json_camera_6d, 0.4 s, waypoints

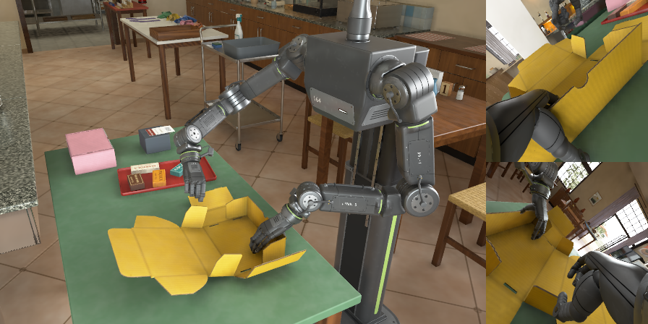R -140 117 1265, -7 97 24, 37 25 -89, 16, tips 14 19 91, 14 59 92, 5 36 65, -9 34 56, -18 33 50. L 76 242 1231, -6 82 56, 97 -9 24, 81, tips 14 7 103, 18 -89 104, 3 -90 105, -10 -90 102, -23 -87 87. Base. Camera 796, 0 -89 -46
{"right": {"position": [-0.140, 0.117, 1.265], "rotation": [0.925, -0.030, 0.380, 0.375, 0.252, -0.892], "gripper": 0.016, "thumb": [0.014, 0.019, 0.091], "index": [0.014, 0.059, 0.092], "middle": [0.005, 0.036, 0.065], "ring": [-0.009, 0.034, 0.056], "little": [-0.018, 0.033, 0.050]}, "left": {"position": [0.076, 0.242, 1.231], "rotation": [-0.253, -0.558, 0.790, 0.965, -0.091, 0.244], "gripper": 0.081, "thumb": [0.014, 0.007, 0.103], "index": [0.018, -0.089, 0.104], "middle": [0.003, -0.090, 0.105], "ring": [-0.010, -0.090, 0.102], "little": [-0.023, -0.087, 0.087]}, "base": [0.000, 0.000, 0.000]}

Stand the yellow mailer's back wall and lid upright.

{"right": {"position": [-0.134, 0.121, 1.258], "rotation": [0.974, -0.208, 0.087, 0.138, 0.247, -0.959], "gripper": 0.018, "thumb": [0.014, 0.020, 0.091], "index": [0.014, 0.060, 0.092], "middle": [0.005, 0.036, 0.063], "ring": [-0.009, 0.034, 0.055], "little": [-0.018, 0.033, 0.050]}, "left": {"position": [0.078, 0.250, 1.235], "rotation": [-0.254, -0.565, 0.785, 0.967, -0.122, 0.225], "gripper": 0.081, "thumb": [0.014, 0.006, 0.104], "index": [0.018, -0.089, 0.104], "middle": [0.001, -0.086, 0.107], "ring": [-0.010, -0.090, 0.102], "little": [-0.024, -0.088, 0.086]}, "base": [0.000, -0.001, 0.000]}
